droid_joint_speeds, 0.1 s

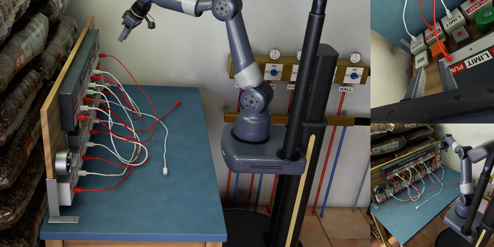R joints 29 31 55 6 64 -11, 605 -277 324, 48 -16 -87, 32 95 0, 28. Torso joints 484. Base. Camera 448 1558 900, -7 -88 -47, -100 4 6

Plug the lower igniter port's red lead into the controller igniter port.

[0.05, -0.39, 0.67, -0.36, -0.31, 0.73, 0.75, 0.000, 0.000, 0.000, 0.00]
